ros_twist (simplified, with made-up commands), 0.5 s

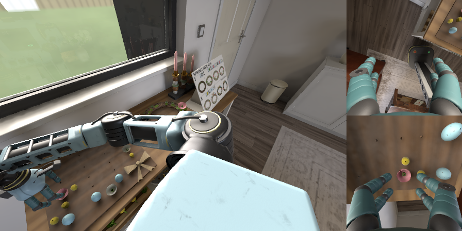R 536 -1 75, 0 -1 -100, -90 44 0, 49, tips 19 -33 131, 19 33 131, -19 33 131, -19 -33 131. L 345 307 282, 0 0 -100, 0 -100 0, 112, tips 19 66 131, 19 -66 131, -19 -66 131, -19 66 131. Base. Head -67 45. Camera 85 -73 582, 27 -65 -71, -92 -39 0

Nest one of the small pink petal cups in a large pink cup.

right_twist: {linear: {x: 0.001, y: 0.000, z: -0.052}, angular: {x: 0.00, y: 0.00, z: 0.00}}
right_gripper: {position: 0.039}
right_thumb: {thumb_x: 0.000, thumb_y: 0.009, thumb_z: 0.002}
right_index: {index_x: 0.000, index_y: -0.010, index_z: 0.002}
right_middle: {middle_x: 0.000, middle_y: -0.010, middle_z: 0.000}
right_ring: {ring_x: 0.000, ring_y: 0.009, ring_z: 0.001}
left_twist: {linear: {x: 0.000, y: 0.000, z: 0.000}, angular: {x: 0.00, y: 0.00, z: 0.00}}
left_gripper: {position: 0.112}
left_thumb: {thumb_x: 0.000, thumb_y: 0.000, thumb_z: 0.000}
left_index: {index_x: 0.000, index_y: 0.000, index_z: 0.000}
left_middle: {middle_x: 0.000, middle_y: 0.000, middle_z: 0.000}
left_ring: {ring_x: 0.000, ring_y: 0.000, ring_z: 0.000}
cmd_vel: {linear: {x: 0.000, y: 0.000}, angular: {z: 0.000}}
head: {pan: 0.00, tilt: 0.00}
